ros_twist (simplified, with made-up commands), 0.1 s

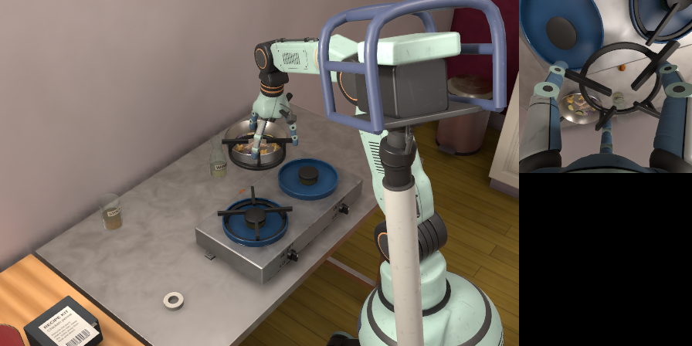R 401 -207 207, 3 2 -100, 87 49 4, 137, tips 0 -69 152, 67 43 146, -68 43 146. Base. Camera -163 1000 1137, 35 -71 -62, -90 -44 -1

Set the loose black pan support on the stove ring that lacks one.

twist: {linear: {x: -0.209, y: -0.092, z: -0.058}, angular: {x: 0.01, y: 0.05, z: 0.08}}
gripper: {position: 0.122}
thumb: {thumb_x: 0.000, thumb_y: 0.000, thumb_z: 0.000}
index: {index_x: 0.000, index_y: 0.000, index_z: 0.000}
middle: {middle_x: 0.000, middle_y: 0.000, middle_z: 0.000}
cmd_vel: {linear: {x: 0.000, y: 0.000}, angular: {z: 0.00}}
